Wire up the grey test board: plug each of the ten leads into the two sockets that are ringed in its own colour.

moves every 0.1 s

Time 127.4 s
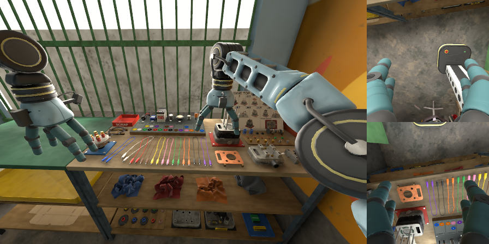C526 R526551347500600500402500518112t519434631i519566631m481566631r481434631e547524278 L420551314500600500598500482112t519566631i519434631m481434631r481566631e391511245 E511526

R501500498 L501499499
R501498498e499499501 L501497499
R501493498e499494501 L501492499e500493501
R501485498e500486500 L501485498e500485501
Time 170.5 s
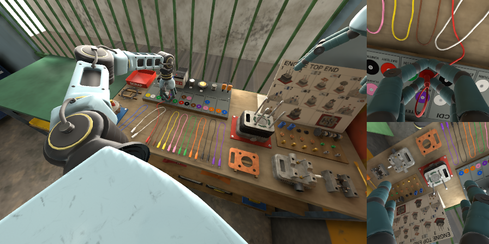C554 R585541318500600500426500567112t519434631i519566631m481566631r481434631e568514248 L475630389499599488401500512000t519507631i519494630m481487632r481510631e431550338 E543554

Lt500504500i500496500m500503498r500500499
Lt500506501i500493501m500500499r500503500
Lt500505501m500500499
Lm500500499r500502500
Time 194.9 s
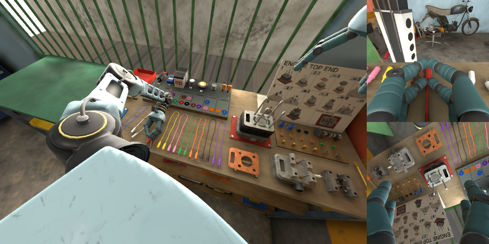C554 R585542318500600500426500567112t519434631i519566631m481566631r481434631e567514248 L455636330470526408405500531000t519505631i519494632m481492632r481508632e440564339 E543554

L514457517517500494500i500513494m500513495r500488495
L522454526526500492500t500493497i500512494r500489495
L526458532531499490500m500512495
L528465536534499489500t500493497i500512495
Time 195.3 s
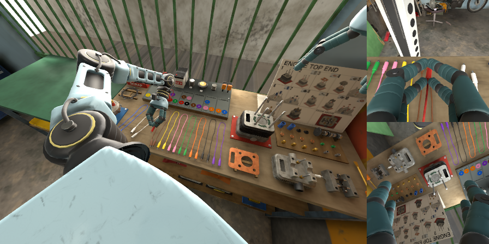C554 R585541318500600500426500567112t519434631i519566631m481566631r481434631e567514249 L462621339474555421405500531000t519505632i519494632m481492632r481508632e430552337 E543554

L529469539535499489500i500511495r500489496
L530474539536500489500t500493497
L530477539536500489500m500511495
L530482538536500488500r500490495
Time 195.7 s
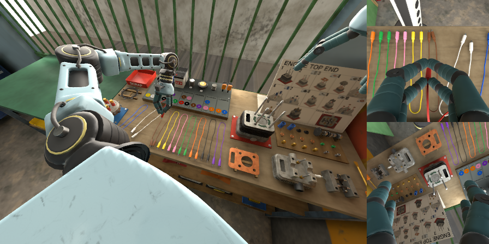C554 R585541318500600500426500567112t519434631i519566631m481566631r481434631e567514248 L472613354484585450405499531000t519505632i519494632m481492632r481508632e424547334 E543554

L529486539536499488500
L530491539536499488500
L530494540536499488500
L530498540537500488500
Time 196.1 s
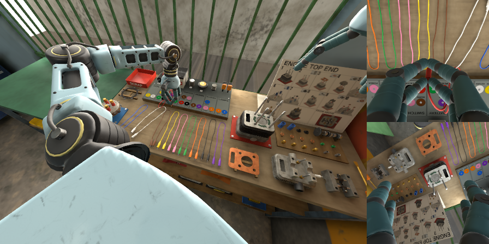C554 R585541318500600500426500567112t519434631i519566631m481566631r481434631e567514248 L483611368497599489404500529000t519505632i519494632m481492632r481509632e421546333 E543554

L530500540536500489500
L526502536532500490500
L522503529526500492500t500494497
L514502518517500494500
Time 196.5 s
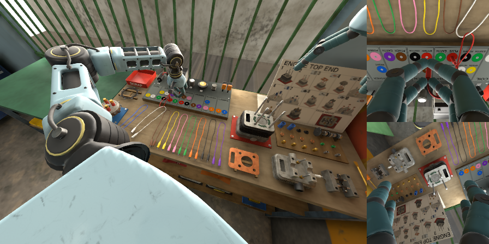C554 R585541318500600500426500567112t519434631i519566631m481566631r481434631e567514248 L491611381507597524404500529000t519505632i519494632m481492632r481509632e420547332 E543554

hold
hold
hold
hold
hold
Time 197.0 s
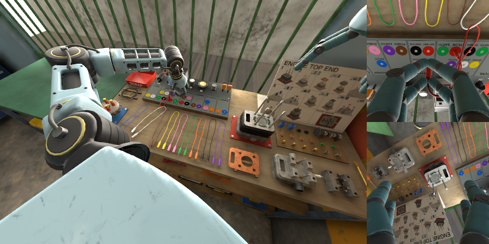C554 R585541318500600500426500567112t519434631i519566631m481566631r481434631e567514248 L492611383509595529404500529000t519505631i519494632m481492632r481509632e420547332 E543554

hold
L499520497500500499500e503499500
L499537496500500498500
L499543498500500497500
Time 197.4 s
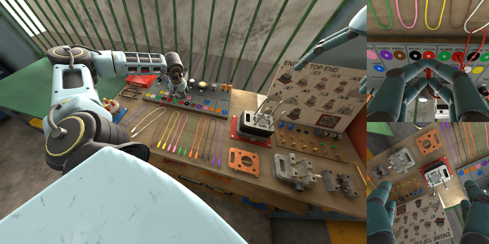C554 R585541318500600500426500567112t519434631i519566631m481566631r481434631e568514248 L492619383510595529404501529000t519505631i519494632m481492632r481509632e420547332 E543554

L500534500500500497500
L500522501499500497500
L500514500499500497500
L501510498496500499500
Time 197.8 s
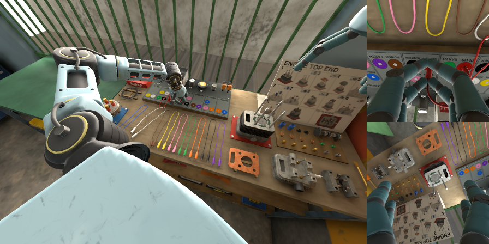C554 R585541318500600500426500567112t519434631i519566631m481566631r481434631e568514248 L493627383514595528404505529000t519505631i519494632m481492632r481508632e421549333 E543554

L501509497493500501500
L499507499488501504500r500490496
L496505501483501505500m500510496
L498499503481501506500
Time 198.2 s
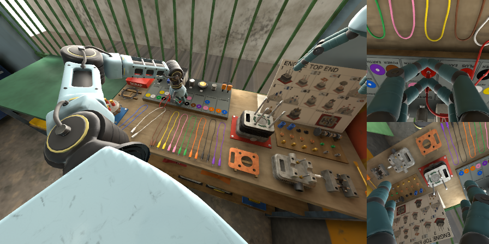C554 R585542318500600500426500567112t519434631i519566631m481566631r481434631e567514248 L492629383510599514404505529000t519505631i519494632m481495631r481506631e425548335 E543554

L501496503481501505500
L503495501487501504500i500509495m500507497
L502497500t500496498i500506497m500504498r500496498
hold
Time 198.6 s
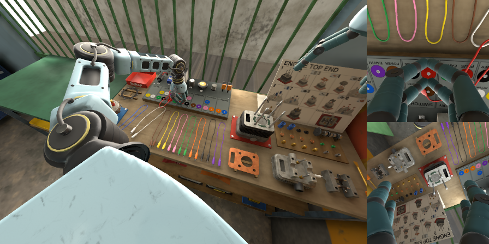C554 R585541318500600500426500567112t519434631i519566631m481566631r481434631e567514248 L492628383506600499404506529000t519505631i519494632m481494631r481506631e432548338 E543554

hold
Lt500497498i500506497
hold
Lr500496498
Li500505497m500504498
L500498498t500500499i500501498m500501498r500500499
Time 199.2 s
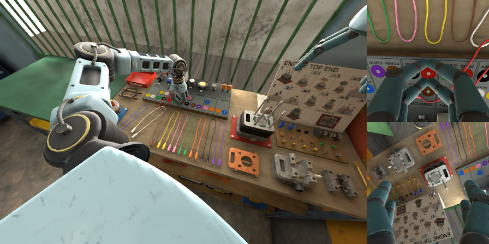C554 R585541318500600500426500567112t519434631i519566631m481566631r481434631e567514248 L492628383506600499404505529000t519506631i519494632m481494631r481507631e432548338 E543554

L499497498t500507500i500494499m500494499r500506500
Lt500511500i500490500m500490500r500510500
L499496499501500500500
L501486499506500500500t500504500r500505500
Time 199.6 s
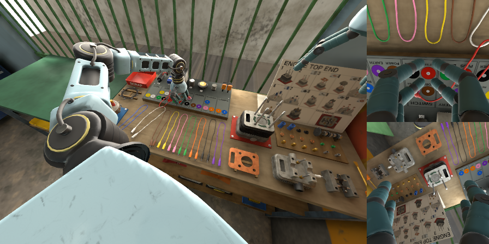C554 R585541318500600500426500567112t519434631i519566631m481566631r481434631e568514248 L492628383506600499404506529011t519514631i519487631m481487631r481513631e432548338 E543554

L502476500510500501500i500498500
L502477500510500501500
hold
Lm500501500r500499500
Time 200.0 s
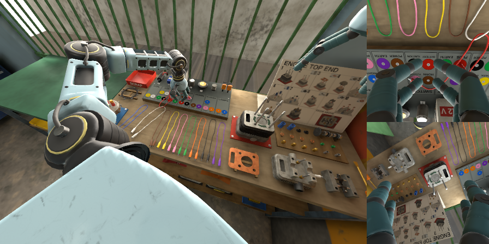C554 R585541318500600500426500567112t519434631i519566631m481566631r481434631e568514248 L493621384505599509404502529016t519516631i519484631m481484631r481516631e429546337 E543554

Lt500499500i500501500
hold
hold
L500496498
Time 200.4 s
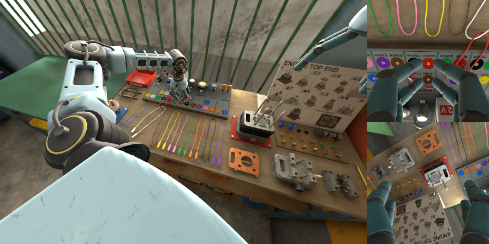C554 R585541318500600500426500567112t519434631i519566631m481566631r481434631e567514248 L493621384505599509404502529015t519515631i519485631m481485631r481515631e429546337 E543554

L500491498
L500477500502500500500
L501464502505500500500
L502458505510500499500
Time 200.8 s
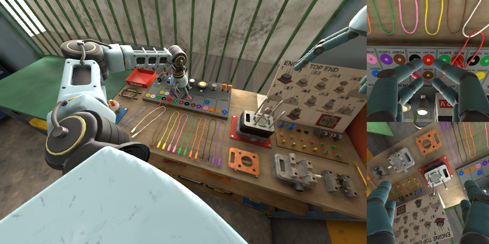C554 R585541318500600500426500567112t519434631i519566631m481566631r481434631e567514248 L493616384505599511404501530014t519515631i519485631m481485631r481515631e427545336 E543554

L503461507514500497500
L503472508514499496500
L503481508512499496500
L502490505508500498500
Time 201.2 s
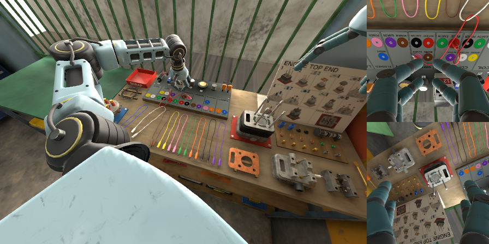C554 R585541318500600500426500567112t519434631i519566631m481566631r481434631e568514248 L494605388508596526404500529014t519515631i519485631m481485631r481515631e424545334 E543554

hold
hold
hold
hold
hold
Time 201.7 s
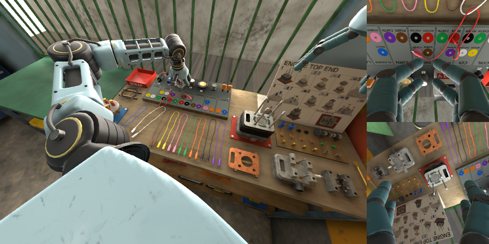C554 R585541318500600500426500567112t519434631i519566631m481566631r481434631e568514248 L494604389509595530404500529014t519515631i519485631m481485631r481515631e423545334 E543554

L510509501493488501500e524491511
L521519504486476502500
L530526507480467502500
L532528508479465502500
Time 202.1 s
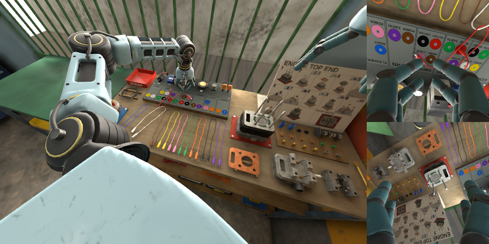C554 R586541318500600500426500567112t519434631i519566631m481566631r481434631e568514249 L499609390502598518400501509014t519515631i519485631m481485631r481515631e435542339 E543554

L528524506482468500500
L522520504486474498500
L513511502491484498500
L506505500496492498500
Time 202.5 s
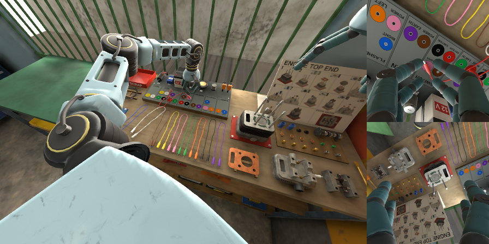C554 R585541318500600500426500567112t519434631i519566631m481566631r481434631e567514248 L507617392500600498403500476014t519515631i519485631m481485631r481515631e451544342 E543554

hold
hold
hold
L499511503i500499500
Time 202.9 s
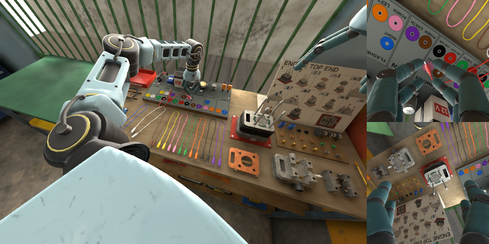C554 R585541318500600500426500567112t519434631i519566631m481566631r481434631e567514248 L508617392501600498403500474014t519515631i519485631m481485631r481515631e451545342 E543554

L499523506
L499534505
L499536503
L499531500
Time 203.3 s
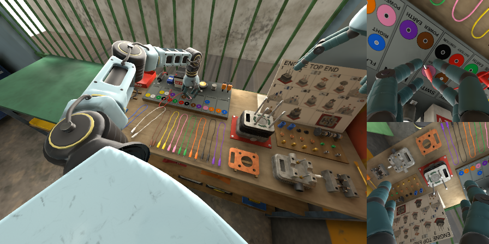C554 R585541318500600500426500567112t519434631i519566631m481566631r481434631e567514248 L507628394501600498403500474015t519515631i519484631m481485631r481515631e455549342 E543554

L499523499r500501500
L500515498
L500510498
hold
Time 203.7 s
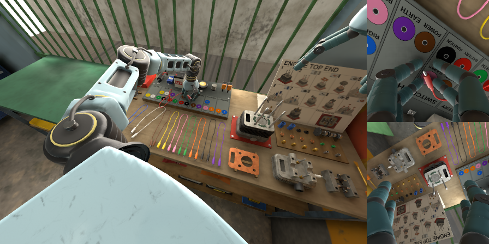C554 R585541318500600500426500567112t519434631i519566631m481566631r481434631e567514248 L507633394501600498403500474015t519515631i519484631m481485631r481516631e457552343 E543554

Lm500499500
Lr500500501
Lt500496501i500505500m500504501r500497501
hold
Lt500495500i500505500m500504500r500496500
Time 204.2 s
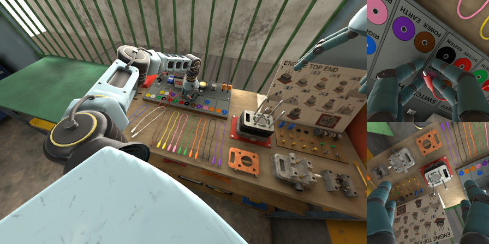C554 R585541318500600500426500567112t519434631i519566631m481566631r481434631e567514249 L507633395501600499403500474009t519513631i519487631m481486631r481515631e457552343 E543554

Lt500494500i500505500m500506500r500495500
L499503498t500494500i500505500r500495500
Lt500495500i500505500m500506500r500495500
Li500505500m500501500r500500499
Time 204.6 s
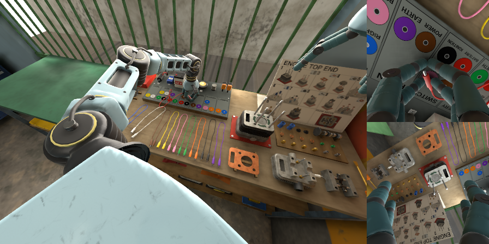C554 R585541318500600500426500567112t519434631i519566631m481566631r481434631e567514249 L508633395501600499403501475000t519506632i519492631m481488632r481513632e456552343 E543554

Lt500497498i500504498m500507497r500494498
Lt500496497i500506496m500509496r500492496
Lt500495497i500507496r500491497
Lt500495498i500506497m500509497
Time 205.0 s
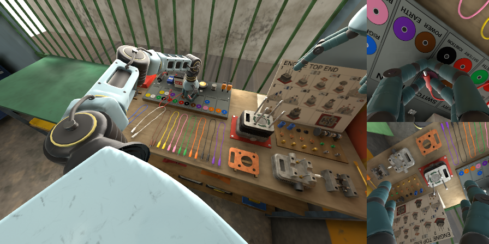C554 R585541318500600500426500567112t519434631i519566631m481566631r481434631e567514249 L507633395501600499403501475000t519505630i519493630m481489631r481511631e456552343 E543554

hold
hold
L499499498
L499494498
L499484498
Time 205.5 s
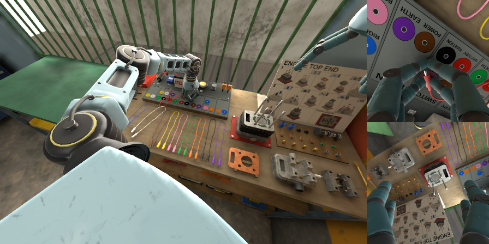C554 R585541318500600500426500567112t519434631i519566631m481566631r481434631e567514248 L507633394501600499403500475000t519505631i519493631m481490631r481511631e456552343 E543554

L499473498t500497499i500505498m500507498r500494498
L500466498m500504499
L500464498i500504499
L500468498i500504498
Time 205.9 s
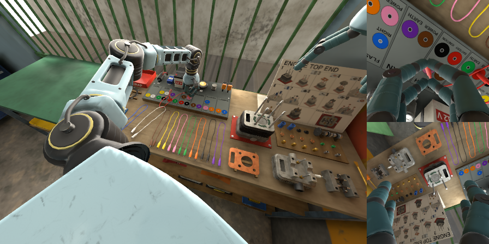C554 R585541318500600500426500567112t519434631i519566631m481566631r481434631e567514248 L507623394501600499403501474000t519505631i519493631m481494630r481507630e454548343 E543554

L500475498i500504498
L500484499t500498499
hold
hold
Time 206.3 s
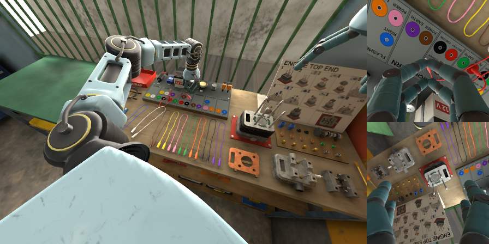C554 R585541318500600500426500567112t519434631i519566631m481566631r481434631e567514248 L507617394501600498403500474000t519505631i519492631m481494630r481507630e453546342 E543554

hold
hold
L500506498498496500500t500499499i500503499m500501499r500499500
L500514499496493499500t500504499i500498499m500497500r500502500
L500520500494490498500t500509500i500493500m500493501r500506501
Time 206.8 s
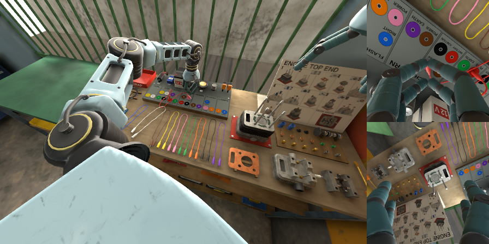C554 R585541318500600500426500567112t519434631i519566631m481566631r481434631e567514248 L507620394501600495405500470000t519508630i519492630m481492630r481508630e454547343 E543554

L500522501494489498500t500509501i500492501m500492501r500507501
L499522501494489497500i500494501
L499522501494490497500
L499521500496493498500m500499500
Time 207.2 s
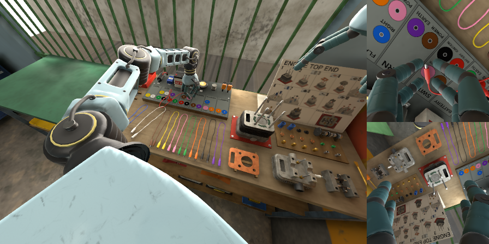C554 R585541318500600500426500567112t519434631i519566631m481566631r481434631e567514248 L507627395505599489409500459014t519515631i519485631m481485631r481514631e458552342 E543554

L500519499498496499500t500499500i500501500
L500515498i500501500
L500511498t500494500i500505500m500505500r500495500
L500507498i500505500
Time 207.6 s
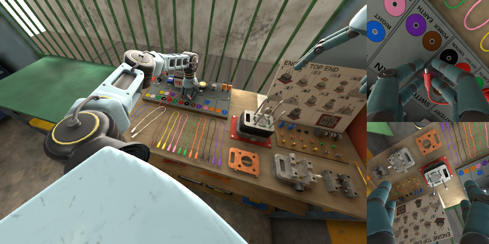C554 R585541318500600500426500567112t519434631i519566631m481566631r481434631e567514248 L507632395506599487410500456008t519512631i519487631m481487631r481514631e461555342 E543554

L500505498t500494500i500505500r500495500
L500506498t500494500i500505500m500505500r500495500
Lt500495500i500505500m500501500r500499500
Li500505500m500500499
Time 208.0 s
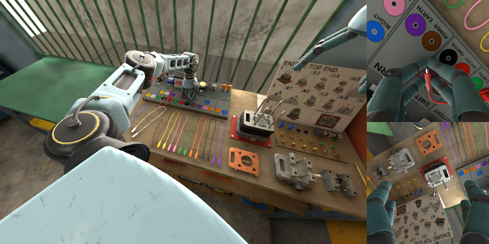C554 R585541318500600500426500567112t519434631i519566631m481566631r481434631e567514250 L508633396506599488410500456000t519506632i519492631m481489631r481513631e461556343 E543554

Lt500497498i500504498m500505498r500494498
L500506499i500504497
hold
Lt500497499i500505498m500506499r500493499
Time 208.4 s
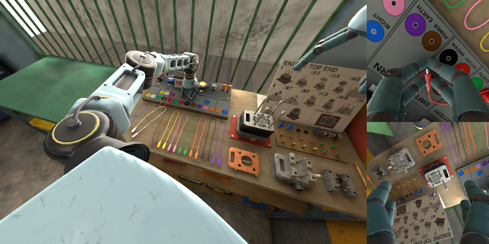C554 R585541318500600500426500567112t519434631i519566631m481566631r481434631e567514250 L508633396506599488410500456000t519505631i519493631m481490630r481512631e462556343 E543554

Lt500497499m500505499
L500505499
L500503498
L500501498r500493498
hold
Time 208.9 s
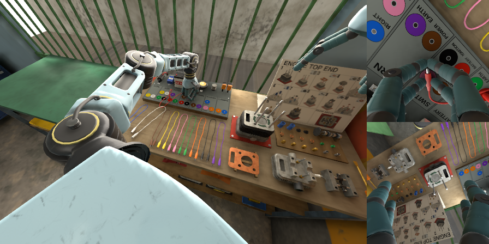C554 R585541318500600500426500567112t519434631i519566631m481566631r481434631e567514249 L508633396506599488410500456000t519505631i519493631m481490631r481512631e461556343 E543554

L500500499
hold
L500499498i500504498
L500498498
L500495498
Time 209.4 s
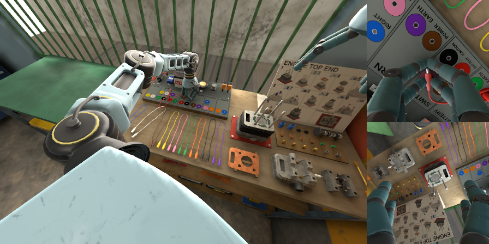C554 R585541318500600500426500567112t519434631i519566631m481566631r481434631e567514249 L507632395506599487410500456000t519505631i519493631m481490631r481512631e461555342 E543554

L500492498
L500491498t500498499m500505498
hold
Li500503498
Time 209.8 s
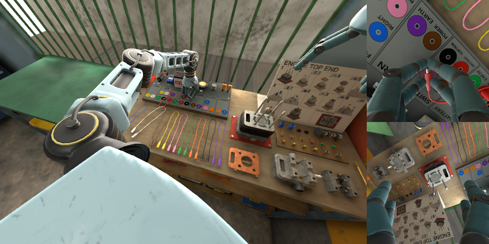C554 R585541318500600500426500567112t519434631i519566631m481566631r481434631e567514248 L507630395506599487410500456000t519506631i519493631m481490631r481512631e460554342 E543554

L499498498
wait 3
Lt500498499
L500499497
hold
